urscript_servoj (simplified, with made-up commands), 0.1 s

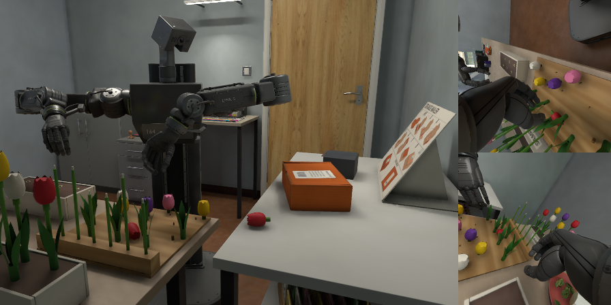R joints 52 91 -45 137 73 -45 40, 440 -248 198, 19 24 -95, 93 27 26, 18, tips 13 24 104, 18 54 105, 3 55 106, -10 55 102, -23 57 92. L joints 104 38 -103 111 99 -46 -67, 501 24 157, 62 -9 -78, 50 81 30, 20, tips 13 -23 104, 18 -56 105, 4 -55 105, -10 -56 102, -23 -58 92. Torso joints 598. Base. Camera 1402 179 413, -97 4 -23, 4 100 0
right: servoj([0.9134, 1.5855, -0.7917, 2.3824, 1.2827, -0.7889, 0.7005])
right: rq_move(198)
right: set_thumb([0.013, 0.024, 0.104])
right: set_index([0.018, 0.054, 0.105])
right: set_middle([0.003, 0.055, 0.106])
right: set_ring([-0.010, 0.055, 0.102])
right: set_little([-0.023, 0.057, 0.092])
left: servoj([1.8158, 0.6631, -1.7912, 1.9319, 1.7241, -0.7993, -1.1723])
left: rq_move(193)
left: set_thumb([0.013, -0.023, 0.104])
left: set_index([0.018, -0.056, 0.105])
left: set_middle([0.004, -0.055, 0.105])
left: set_ring([-0.010, -0.056, 0.102])
left: set_little([-0.023, -0.058, 0.092])
set_torso([0.598])
set_base([0.000, 0.000, 0.0000])

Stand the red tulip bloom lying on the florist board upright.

right: set_thumb([0.012, 0.024, 0.104])
right: set_little([-0.023, 0.056, 0.092])
left: servoj([1.7987, 0.6137, -1.7815, 1.8686, 1.7763, -0.8565, -1.4883])
left: set_middle([0.004, -0.056, 0.105])
set_base([0.000, 0.000, 0.0001])
